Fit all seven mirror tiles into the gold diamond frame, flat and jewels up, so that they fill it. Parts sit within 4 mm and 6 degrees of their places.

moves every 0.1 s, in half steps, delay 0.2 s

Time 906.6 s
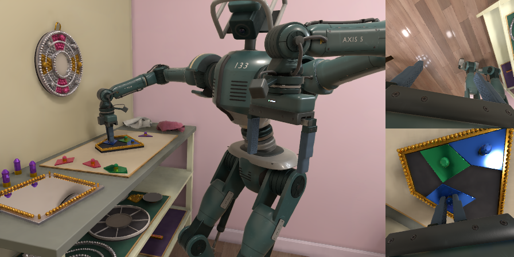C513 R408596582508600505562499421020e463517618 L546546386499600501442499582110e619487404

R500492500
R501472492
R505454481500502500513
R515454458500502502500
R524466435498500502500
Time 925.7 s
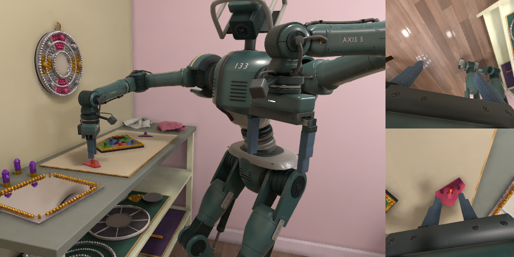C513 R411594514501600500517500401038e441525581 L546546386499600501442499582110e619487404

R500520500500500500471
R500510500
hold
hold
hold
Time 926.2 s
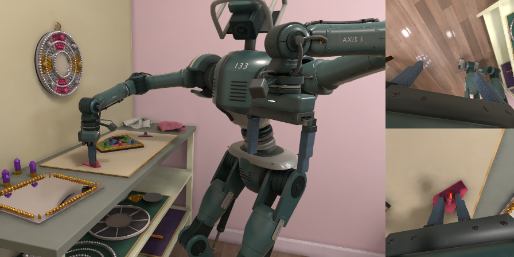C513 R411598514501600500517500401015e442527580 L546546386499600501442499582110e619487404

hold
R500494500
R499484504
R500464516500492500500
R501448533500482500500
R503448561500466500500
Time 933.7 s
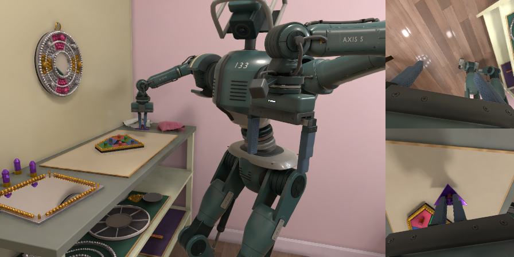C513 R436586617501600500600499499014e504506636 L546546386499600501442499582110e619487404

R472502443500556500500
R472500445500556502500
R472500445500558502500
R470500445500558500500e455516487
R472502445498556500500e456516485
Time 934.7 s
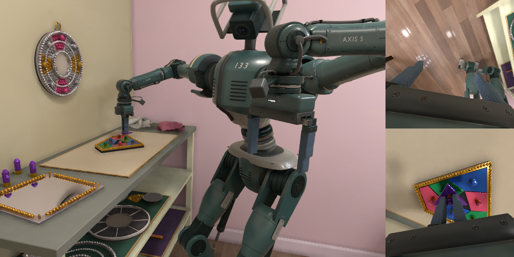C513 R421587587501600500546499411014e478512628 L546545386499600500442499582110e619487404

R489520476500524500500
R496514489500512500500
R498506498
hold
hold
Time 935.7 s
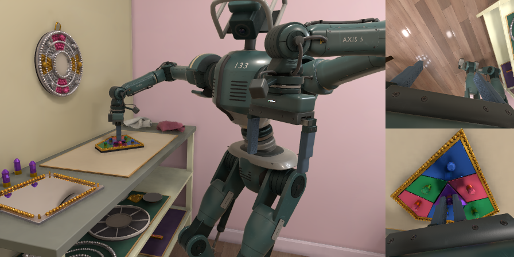C513 R418594579501600500522500402014e472514625 L546546386499600501442499582110e619487404

R500510502
hold
hold
hold
R500500500500500500511
hold
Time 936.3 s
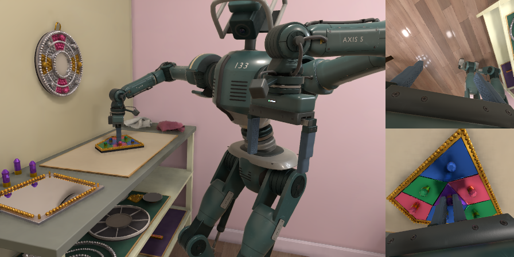C513 R418596579501600500522500402014e472514624 L546546386499600501442499582110e619487404

R500498500
R500490500
R500464500
R504440501500500500513
R512426498
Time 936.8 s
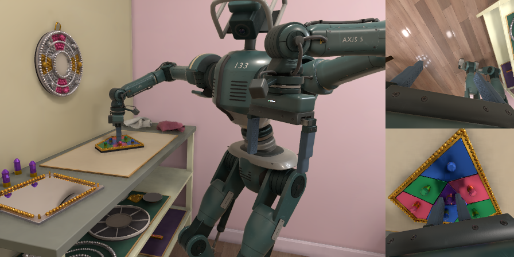C513 R418593580501600500522500402025e473514625 L546546386499600501442499582110e619487404

R519422495
R530422490
R538424490e528500516
R542428490
R536438491
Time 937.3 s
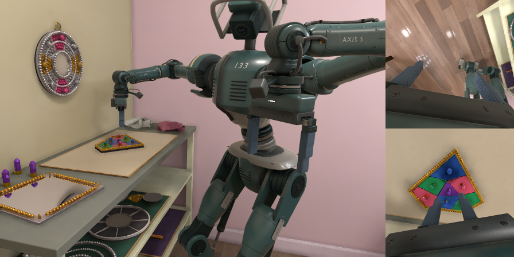C513 R424571578500600500522500402038e480512629 L546546386499600501442499582110e619487404

R525460494
R512478498
hold
hold
hold
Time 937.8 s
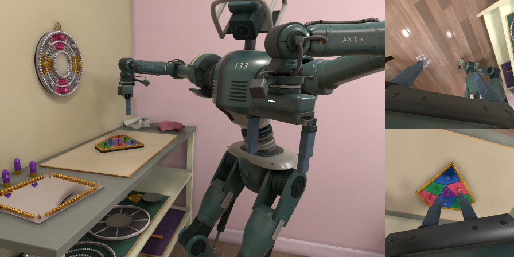C513 R430561577501600500522500402038e483511630 L546546386499600501442499582110e619487404

hold
R500500500
hold
hold
hold
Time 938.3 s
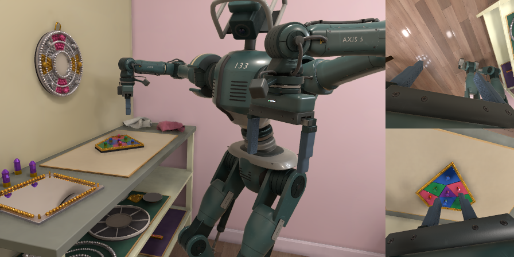C513 R430561577501600500522500402038e483511630 L546546386499600501442499582110e619487404

hold
hold
hold
hold
hold
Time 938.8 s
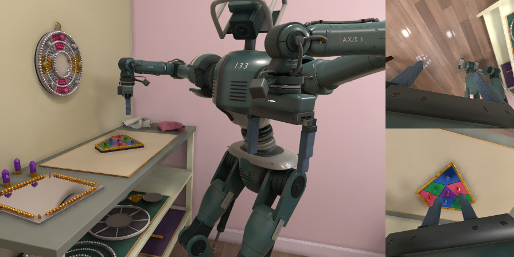C513 R430561577501600500522500402038e483511630 L546546386499600501442499582110e619487404

done
